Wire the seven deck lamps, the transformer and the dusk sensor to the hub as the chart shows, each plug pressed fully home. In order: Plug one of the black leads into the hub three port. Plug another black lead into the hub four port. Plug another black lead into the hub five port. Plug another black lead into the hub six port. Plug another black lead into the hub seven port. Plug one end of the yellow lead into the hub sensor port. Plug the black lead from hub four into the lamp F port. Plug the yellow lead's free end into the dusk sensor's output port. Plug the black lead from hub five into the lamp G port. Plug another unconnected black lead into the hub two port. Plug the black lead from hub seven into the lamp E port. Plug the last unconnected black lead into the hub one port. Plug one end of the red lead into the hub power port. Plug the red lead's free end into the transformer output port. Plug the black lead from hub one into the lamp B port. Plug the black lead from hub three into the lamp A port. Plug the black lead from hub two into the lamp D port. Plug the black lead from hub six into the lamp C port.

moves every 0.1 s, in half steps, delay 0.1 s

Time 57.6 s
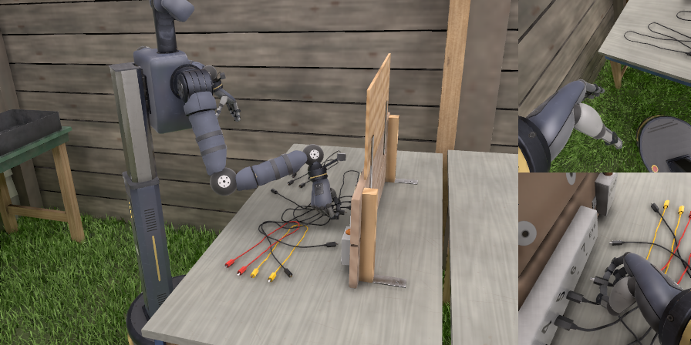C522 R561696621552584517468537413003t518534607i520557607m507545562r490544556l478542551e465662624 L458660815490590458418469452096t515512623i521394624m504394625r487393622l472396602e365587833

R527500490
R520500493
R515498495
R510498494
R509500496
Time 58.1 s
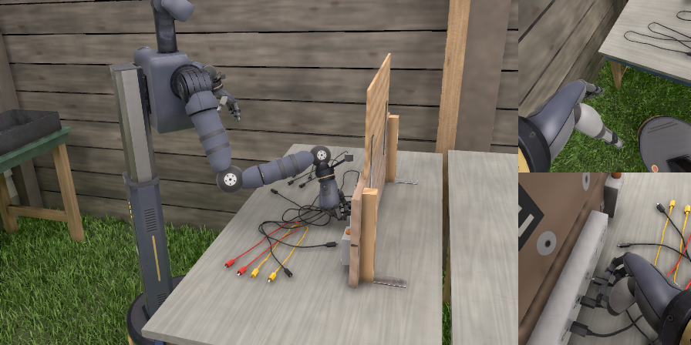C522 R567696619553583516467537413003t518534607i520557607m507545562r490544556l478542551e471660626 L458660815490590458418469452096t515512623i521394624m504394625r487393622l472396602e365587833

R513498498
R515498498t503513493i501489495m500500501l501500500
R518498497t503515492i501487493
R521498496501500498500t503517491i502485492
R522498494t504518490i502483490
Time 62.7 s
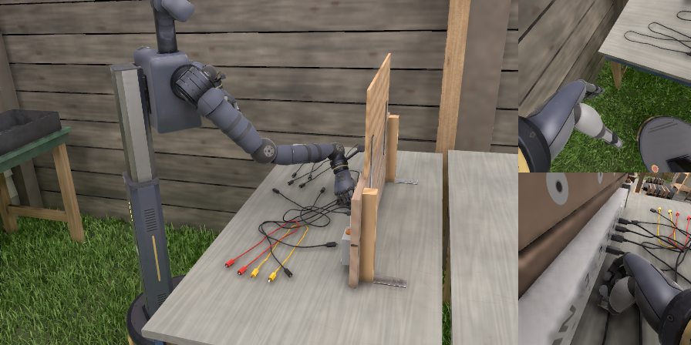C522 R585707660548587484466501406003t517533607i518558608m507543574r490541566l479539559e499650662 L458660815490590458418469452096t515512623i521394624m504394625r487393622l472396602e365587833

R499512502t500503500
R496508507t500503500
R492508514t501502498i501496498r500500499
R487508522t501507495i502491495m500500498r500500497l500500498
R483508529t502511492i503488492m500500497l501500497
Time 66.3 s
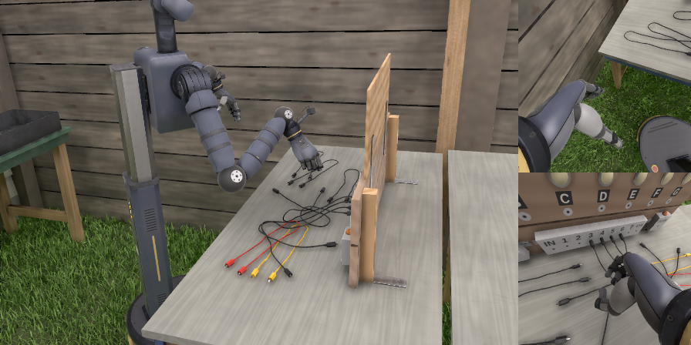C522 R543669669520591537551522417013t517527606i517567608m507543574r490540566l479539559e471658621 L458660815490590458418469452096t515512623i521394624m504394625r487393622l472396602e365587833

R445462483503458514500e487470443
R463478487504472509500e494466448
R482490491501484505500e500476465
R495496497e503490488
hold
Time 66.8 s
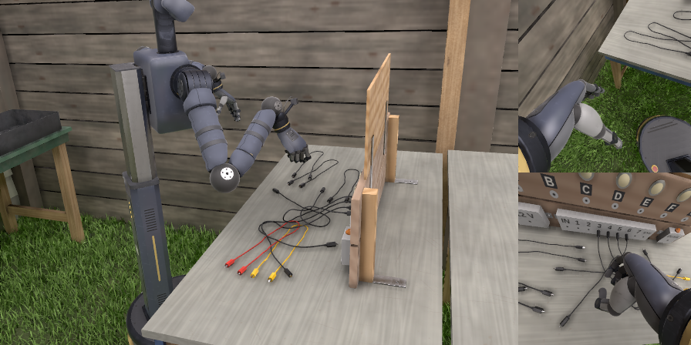C522 R529660665498591542573530439013t517527606i517567608m507543574r490540566l479539559e468651607 L458660815490590458418469452096t515512623i521394624m504394625r487393622l472396602e365587833

hold
B501500500
B507500495
B519500485
B533499478
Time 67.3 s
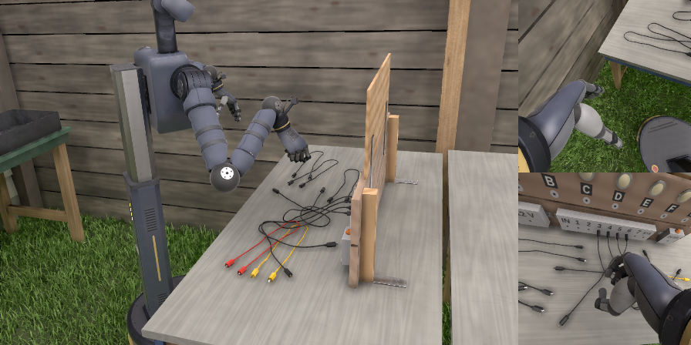C522 R529660664498591542573530438013t517527606i517567608m507543574r490540566l479539559e468651606 L460660815490590459417469453096t515512623i521394624m504394625r487393622l472396602e368587834

B545500477
R511504502 L511504502 B553500472
B558500464
B559499460
B555500462
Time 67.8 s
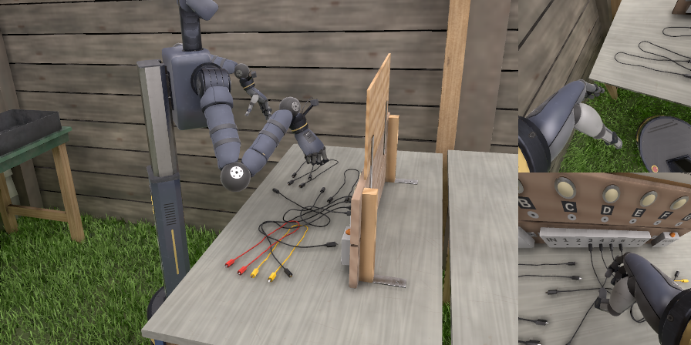C522 R544660657503591542564530430013t517527606i517567608m507543574r490540566l479539559e477651607 L495660815485590460412469463096t515512623i521394624m504394625r487393622l472396602e410587846

B548500467
B537501474
B524501483
B510502493
L490496501
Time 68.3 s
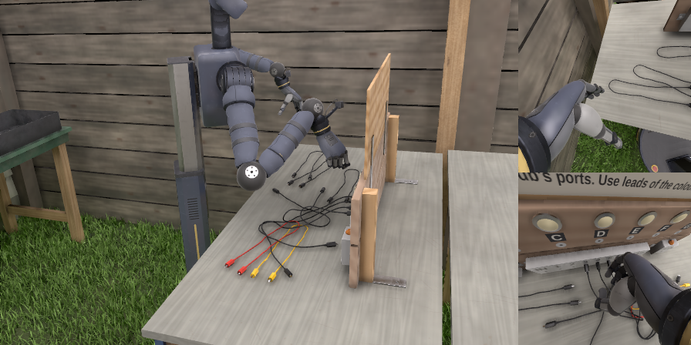C522 R563661648508591541554531422013t517527606i517567608m507543574r490540566l479539559e488651607 L535660811479590463408468475096t515512623i521394624m504394625r487393622l472396602e449587853

hold
hold
R504502500
hold
hold
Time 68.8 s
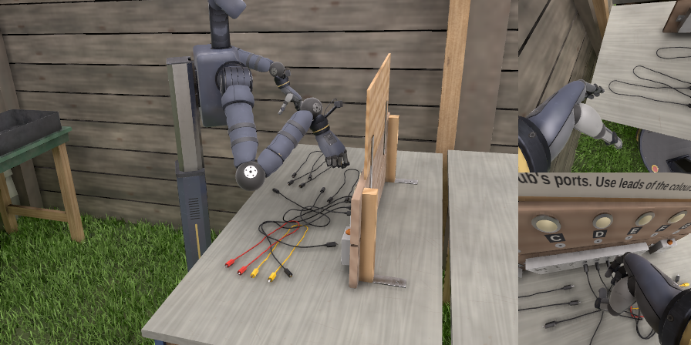C522 R562660648509591541554530422013t517527606i517567608m507543574r490540566l479539559e488651607 L534660811480590463408469475096t515512623i521394624m504394625r487393622l472396602e450587853

hold
hold
hold
R496506514499506497500e500496496 B500500500
R492514530497516493500e505496496
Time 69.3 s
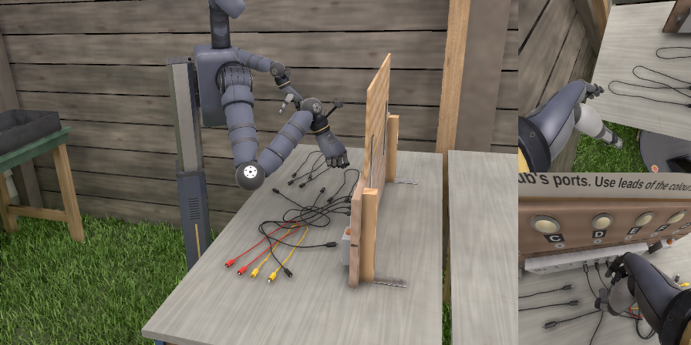C522 R562660647509591541554530422013t517527606i517567608m507543574r490540566l479539559e488651607 L535660811479590463408469476096t515512623i521394624m504394625r487393622l472396602e450587853

R489530549494528490500e510516522
R493548566492536486500
R504568572489544484500e507558586
R516580568487548483500e505560601
R525590559486548485500e505550601
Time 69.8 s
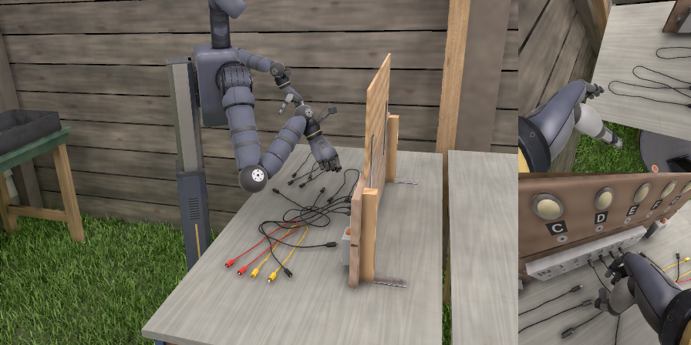C522 R562671661529591530533520408013t517527606i517567608m507543574r490540566l479539559e490658618 L535660811479590463408469476096t515512623i521394624m504394625r487393622l472396602e450587853

R530594551486548485500e501542608
R531590537485544486500e489538617
R529582526484540488500e494526604
R523564516489530491500
R516542507491520495500
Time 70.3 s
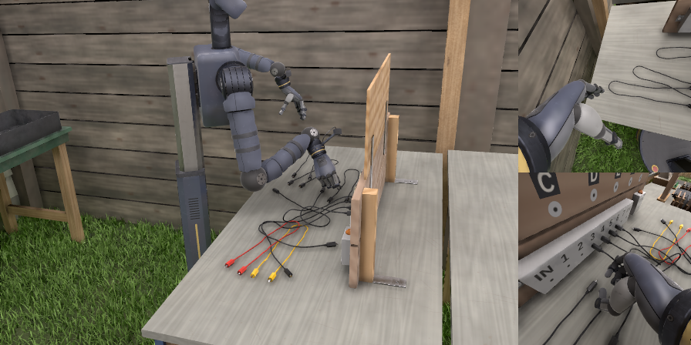C522 R570695672548588501493505400013t517527606i517567608m507543574r490540566l479539559e490669647 L535660811479590463408469476096t515512623i521394624m504394625r487393622l472396602e450587853

R507522500497510498500
hold
hold
hold
R517508487500510500500t500504500i500496500
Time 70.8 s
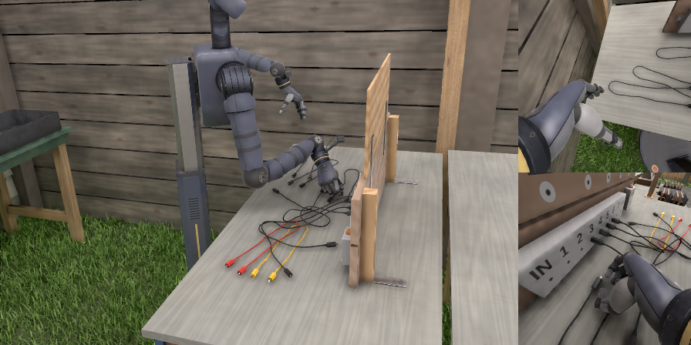C522 R572700673550587493484502401013t517527606i517567608m507543574r490540566l479539559e491669652 L535660811479590463408469476096t515512623i521394624m504394625r487393622l472396602e450587853

R534518474500520500500t500505500i501495500
R541520471500524500500i501495500
R537520473502522501500i501495500
R522518483502512501500i500495500
R506516494500504500500t500501500i500495500
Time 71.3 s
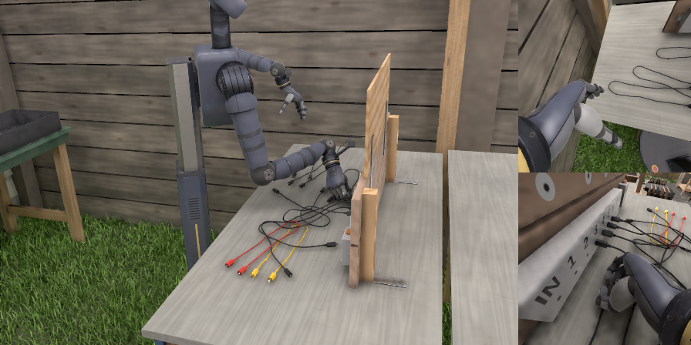C522 R580705667548587486468502405006t517532607i518562608m507543574r490540566l479539559e497668657 L535660811479590463408469476096t515512623i521394624m504394625r487393622l472396602e450587853

R500516500t500502500
R500516500t500504500
R499512502t500504500i500499500
R495508504t500504500
R489506510t500500499i500497499
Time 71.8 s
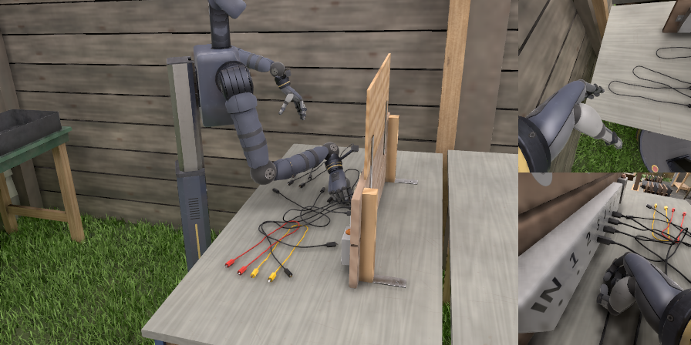C522 R581708666548587485466502406000t517535607i518557608m507543572r490540566l479539559e498668658 L535660811479590463408469476096t515512623i521394624m504394625r487393622l472396602e450587853

R482506515t501505496i502493496m500500499r500500498l500500498
R477506519t501509493i502489493m500500497r500500497l501500497
R477506519t501510495r500500497e489502503
R484506511t498498503i499505503m499500503r500500502l500500502
R493504503m499501504r500500502l500500502
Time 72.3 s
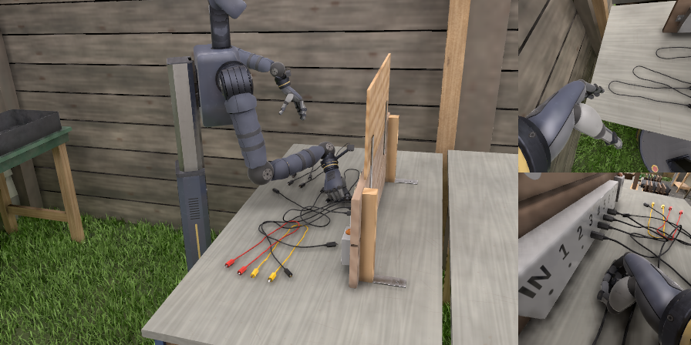C522 R577708670548587485466502406000t519540604i520551605m507543570r490540563l479539557e495669659 L535660811479590463408469476096t515512623i521394624m504394625r487393622l472396602e450587853

R497504501m499501505
Rm500501505r500500501l500500501
Ri499502501
Rt498498501m500500505
hold
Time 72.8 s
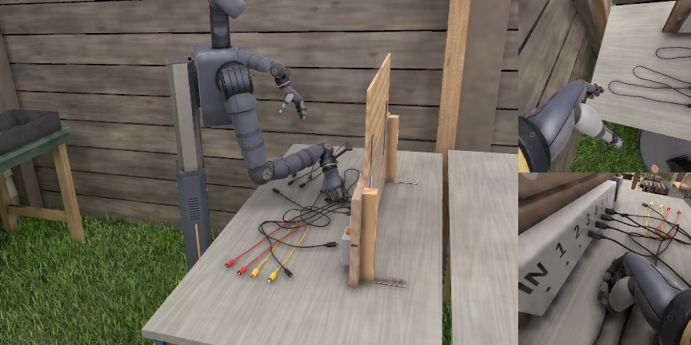C522 R576708670548587485466502406000t518539606i519556608m506543573r490540566l478539559e495669659 L535660811480590463408469476096t515512623i521394624m504394625r487393622l472396602e450587853

Rm500501504
Rt498494501i499504500
R501500498t498485501i498513499
R502494497497498501500t498484501i498514499
R503486495t499486501i499509499
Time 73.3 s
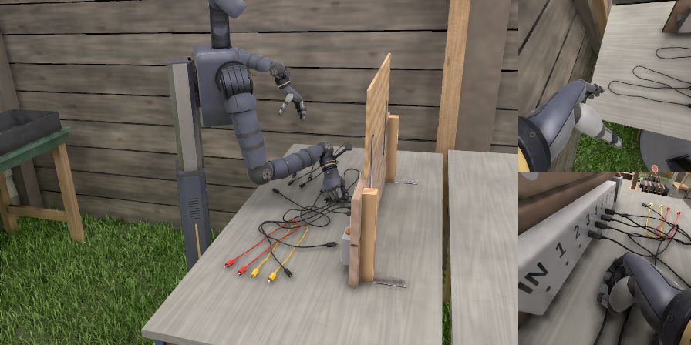C522 R576708670547587485466502406004t517533607i518561608m506543575r490540566l478539560e495669659 L535660811479590463408469476096t515512623i521394624m504394625r487393622l472396602e450587853

R502478497t500497499i500501500
R501464498t501503499i500497500m500500498
R500454500t501506498
R500466500t501504499
Rm500499498
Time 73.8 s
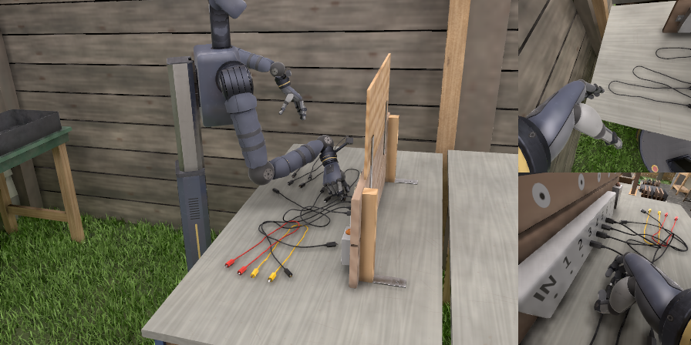C522 R576700670547587484467501406017t517525607i517568608m506544576r490540566l478539560e496669658 L535660811479590463408469476096t515512623i521394624m504394625r487393622l472396602e450587853

hold
hold
R494488499504492500500
R488474497506480501500e485502463
R477456491510464503500e474500438
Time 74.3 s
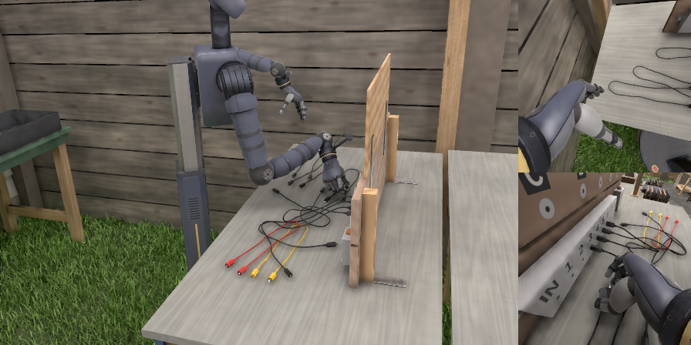C522 R576698670548587486469502405014t517527606i517567608m506543574r490540566l478539560e496669657 L535660811479590463408469476096t515512623i521394624m504394625r487393622l472396602e450587853

R467444485512452507500e455500434
R461436479514444508500e435500450
R459434471514442511500e435494450
R464434462512442512500e455484427
R473436456512440512500e476474411
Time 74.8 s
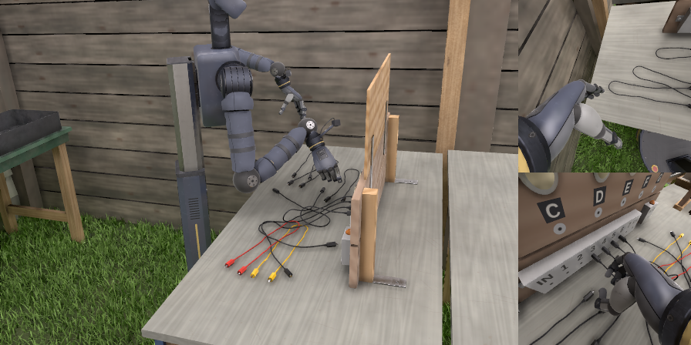C522 R566681665538590520518514403014t517527606i517567608m506543574r490540566l478539560e483668641 L535660811479590463408469476096t515512623i521394624m504394625r487393622l472396602e450587853

R483438450511440513500e497460396
R489438447508440514500e510452397
R498442445507442516500e516452414
R502448450507448516500e519454430
R505462461505460512500e516454438
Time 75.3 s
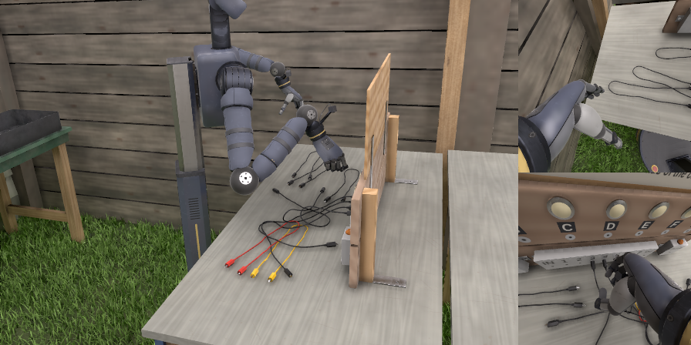C522 R562664652509591541563527427014t517527606i517567608m506543574r490540566l478539560e482658616 L535660810479590463408469476096t515512623i521394624m504394625r487393622l472396602e450587853

R505480475502472508500e509456445
R504492486e503472467
hold
R500500500500500500500
hold
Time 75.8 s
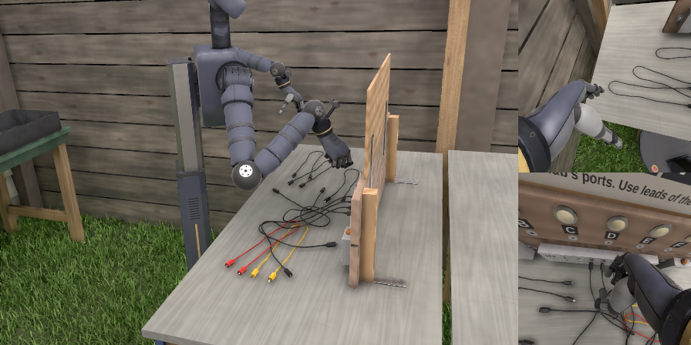C522 R562660647497590543573531439014t517527606i517567608m506543574r490540566l478539560e485649605 L535660811479590463408469476096t515512623i521394624m504394625r487393622l472396602e450587853

B500500501
B500500509
B500500524
R499500502 L499500502 B500500541
R500498504 L498500503 B500500555
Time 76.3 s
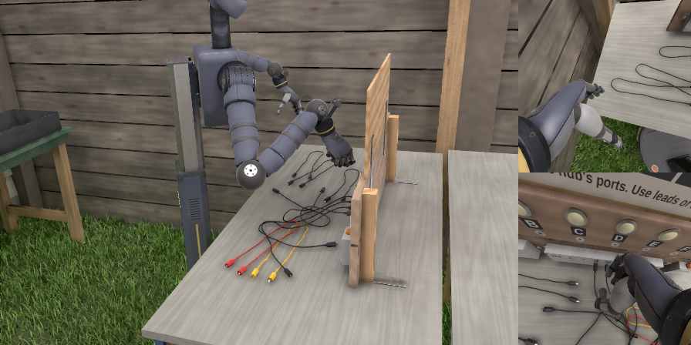C522 R565660652495590543576531443014t517527606i517567608m506543574r490540566l478539560e488649606 L530660814481590462409469471096t515512623i521394624m504394625r487393622l472396602e446587853

B500500564
R501500503 L497500501 B500500567
B500500566
L498500499 B500500560
R498500499 B500500550
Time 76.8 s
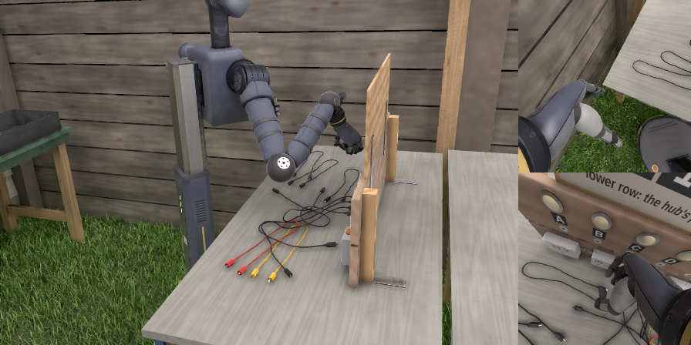C522 R577660682485590540587531463014t517527606i517567608m506543574r490540566l478539560e513649618 L503660830491590458419469451096t515512623i521394624m504394625r487393622l472396602e414586848

B500500537
L503500499 B500500520
R500500496 B496500508
L504498498 B484500509
B469500519
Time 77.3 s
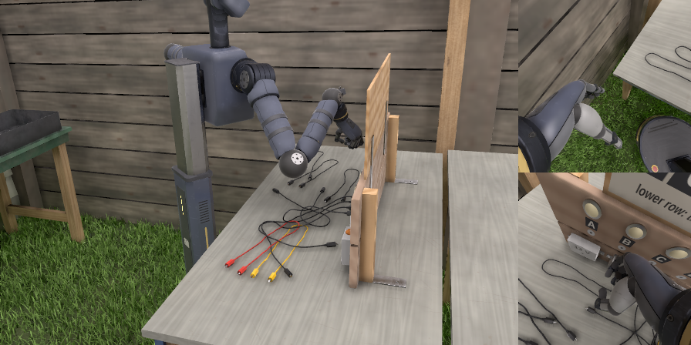C522 R578660693481590538591531471014t517527606i517567608m506543574r490540566l478539560e523649625 L492660834495590457424469443096t515512623i521394624m504394625r487393622l472396602e397587842

R490496497 B456499530
B448498536
R494496499 B446498536
L500500500 B450498531
B461499525
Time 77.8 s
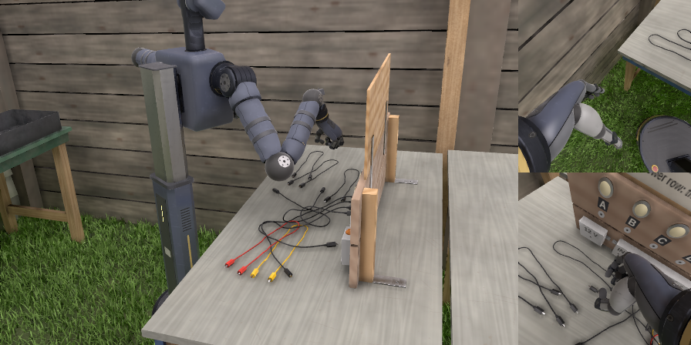C522 R557660693477590536594531482014t517527606i517567608m506543574r490540566l478539560e512649620 L455660823500590457431469435096t515512623i521394624m504394625r487393622l472396602e365587822

B475499515
R506502501
L509504505
hold
hold
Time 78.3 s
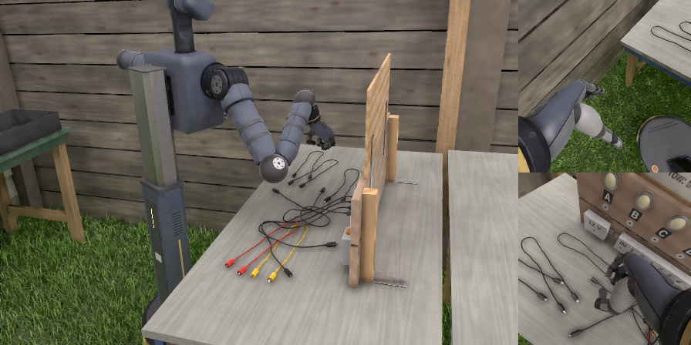C522 R551660692476590535594531486014t517527606i517567608m506543574r490540566l478539560e507649616 L444660818502590457434469432096t515512623i521394624m504394625r487393622l472396602e350587811

R497498498
hold
hold
hold
R502502501
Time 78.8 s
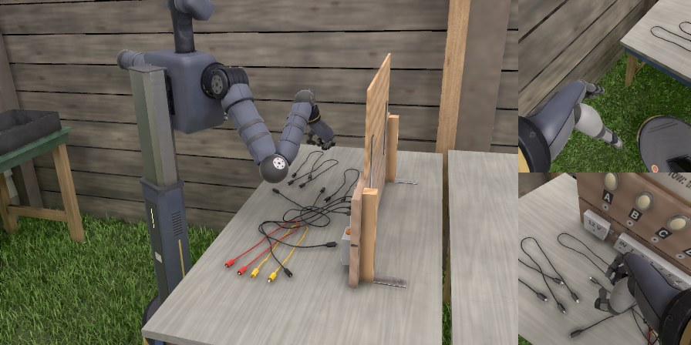C522 R551660692476590535594531486014t517527606i517567608m506543574r490540566l478539560e507649616 L444660818502590457434469432096t515512623i521394624m504394625r487393622l472396602e350587812

hold
R499498497500498500500
R504500498501488503500
R511504497499476506500
R520508493496462511500
